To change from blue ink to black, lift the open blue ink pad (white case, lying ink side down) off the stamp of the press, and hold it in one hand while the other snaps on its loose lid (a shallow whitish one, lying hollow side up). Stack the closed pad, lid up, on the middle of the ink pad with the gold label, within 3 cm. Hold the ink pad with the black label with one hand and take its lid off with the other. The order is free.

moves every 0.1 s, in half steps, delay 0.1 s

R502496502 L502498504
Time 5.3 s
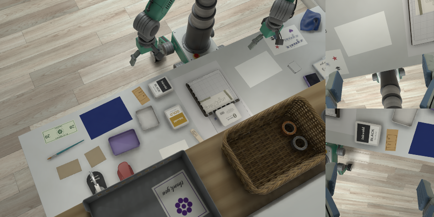C567 R488775421500600500411500455116e532678481 L618781449500600500411500455116e646691521

B500498500
L500496502 B500492500
B500483501
B499474502
B499465502
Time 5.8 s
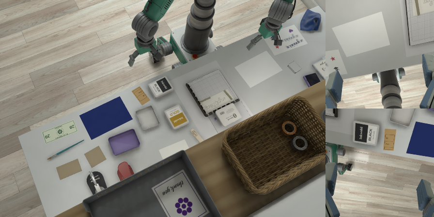C567 R485774420499600500411499455116e529678479 L615781448499600500411499455116e643691520

B499458502
B499452502
B499447502
B499443503
B498439503
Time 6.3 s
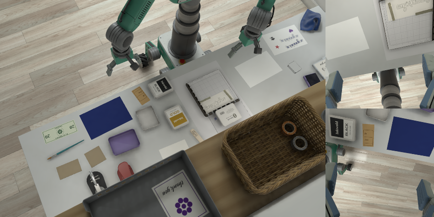C567 R462775407500600500411500454116e507678468 L591781436500600500411500454116e621691510

B498435503
B499432504
B499431504
B498430503
R498498502 B498432503
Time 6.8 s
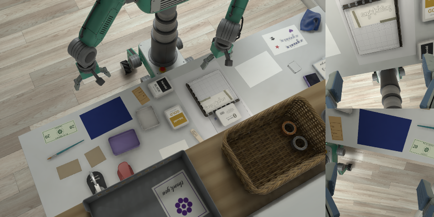C567 R431775390500600500412500453116e476678452 L559781421500600500412500453116e589691495

B499434503
B499436503
L506498504 B498440503
B498446503
B499451502
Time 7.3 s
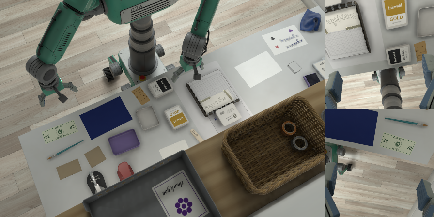C567 R400775373500600500412501452116e445678436 L528781405500600500412501452116e557691480

B499457502
B499464502
B499472501
R504494506 B500480501
B500489501
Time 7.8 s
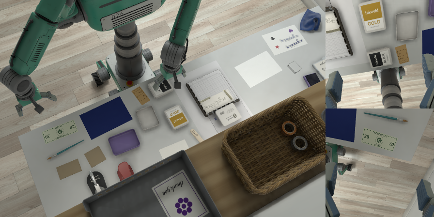C567 R383775363500600500412500452116e427678426 L511781396500600500412501452116e539690471

hold
hold
hold
hold
hold
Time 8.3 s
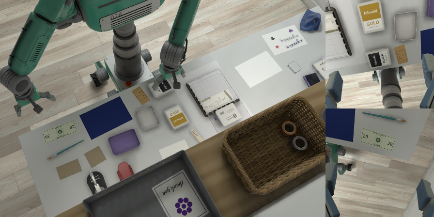C567 R383774363500600500413500451116e425678425 L511781396500600500413500451116e537690470

R496500500 L496498500 B500500500
L496500500
L494514496500502498500e499518482
L486536489500504498500e501536466
L475558481502504498500e500552452
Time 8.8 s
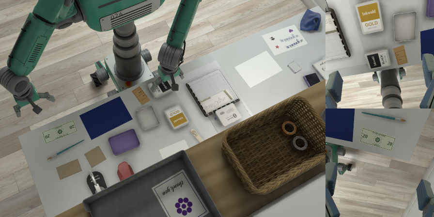C567 R382775363500600500413500452116e424678424 L509783395501600500412501452116e536692468

L465574477502506498500e498568442
L455586476500508498500e496582438
L447594478498506498500e492590442
L441590482498506500500e490594446
L440580488498504504500e490586456
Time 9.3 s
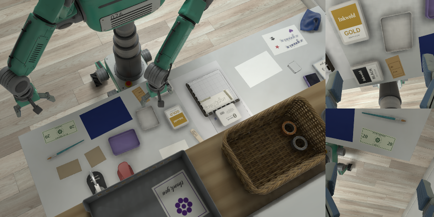C567 R382775363500600500413500451116e424678424 L497807388503600502410503457116e535710454

L446568492496502504500e489576466
L460550496496502504500e491558476
L476528499e493538486
L490510502
hold
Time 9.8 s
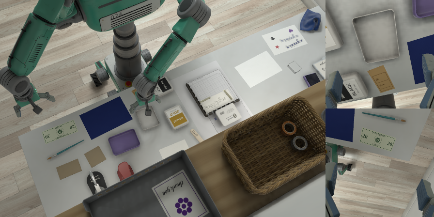C567 R382775363500600500413500451116e424677424 L486821386500600501409501459116e533727446

hold
hold
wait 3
L502492504
hold
hold
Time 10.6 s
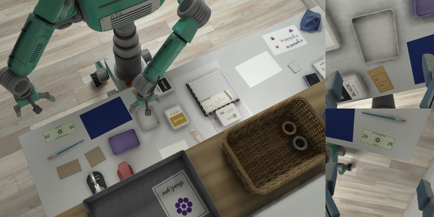C567 R382775363500600500413500451116e424678424 L486821386500600500409500459116e533727446

hold
L500520504500500500486
L500544502
L500562502
L500566502e499558486
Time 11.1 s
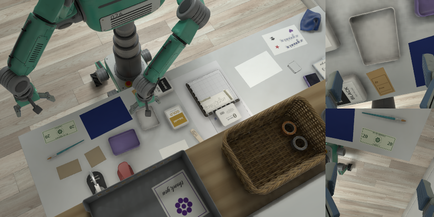C567 R382775363500600500413500451116e424678424 L486826386500600501409500459116e532730445

L500556504498500500500e510560488
L502538502e506544492
L500518502
hold
hold
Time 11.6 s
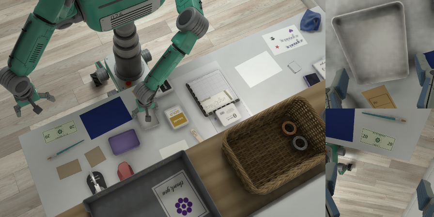C567 R382775363500600500413500451116e424678424 L486839386500600500409500459102e533741443

L502496504500500500477
hold
hold
hold
hold
